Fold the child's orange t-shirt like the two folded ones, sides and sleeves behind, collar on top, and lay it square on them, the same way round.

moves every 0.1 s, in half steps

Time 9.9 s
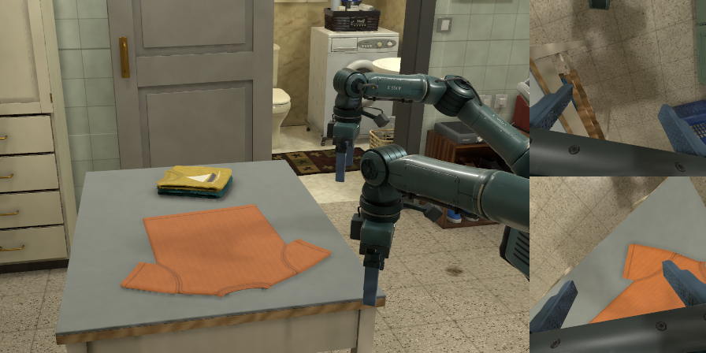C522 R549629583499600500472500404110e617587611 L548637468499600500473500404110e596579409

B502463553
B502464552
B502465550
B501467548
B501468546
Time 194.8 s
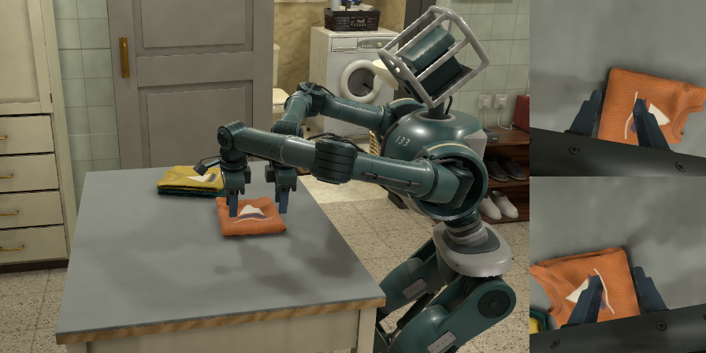C522 R512662604496598521518522404041e533604664 L480662597496598521482479596042e536605533

R496526500514500503500 L498526504514500503500
R496518500510500503500 L500520502510500501500
R498510500506500502500 L500510500506500500500
L500504502
hold
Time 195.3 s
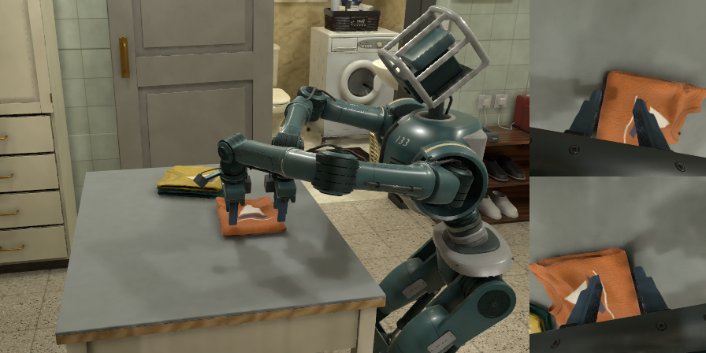C522 R511666604494596529517529406042e534606660 L480666598495596529483471594042e537608529

R500500500
R500502502 L500502500
R500512506496500498500 L498510504496500500500
R497522512494500498500 L498522508494500498500
R495526514492500498500 L497526510492500498500
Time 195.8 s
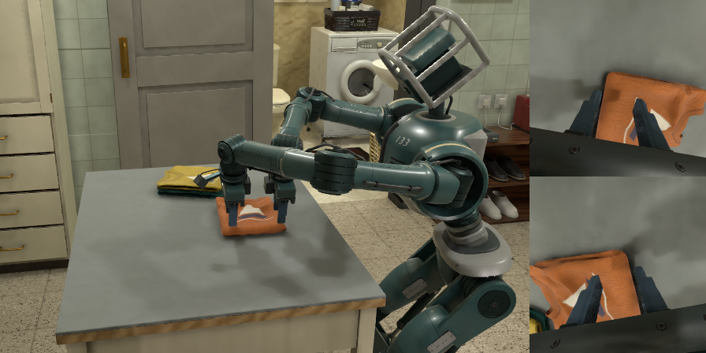C522 R511668605495596527518527405042e533607662 L480668599495596527483473595042e536609531

R495522512492500500500 L498526506492498500500
R498520508492500500500 L498522506492500500500
R500520506492500500500 L498520504492500500500
R500520504494500498500 L498520502
R500516504 L500518502498500500500
